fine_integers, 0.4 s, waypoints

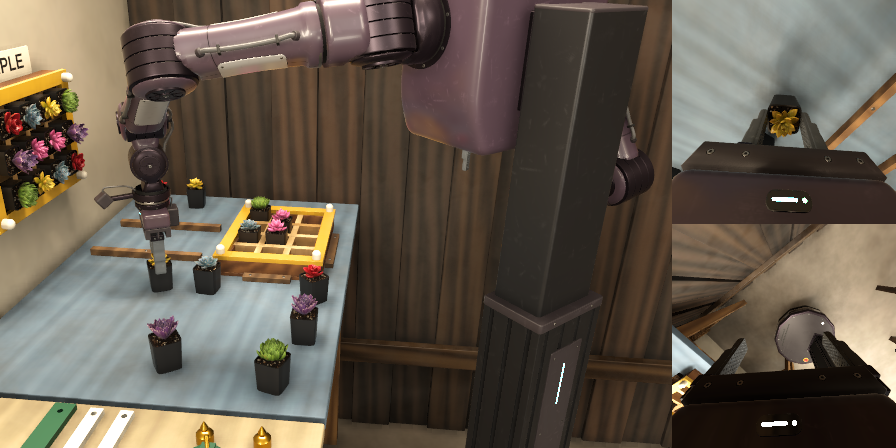R 277 -303 973, 0 -1 -100, -93 -36 0, 110. L 458 439 860, 0 0 -100, 97 -23 0, 45. Base. Camera -611 787 1411, 74 -54 -40, -58 -81 2
27665,-30275,97253,25902,-17716,66,11000,45837,43922,86033,-24643,-19456,14,4530,0,0,0

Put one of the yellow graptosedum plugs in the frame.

27647,-30285,97264,25917,-17727,61,11000,45614,42245,92401,-24830,-19251,19,4265,-5,3,0
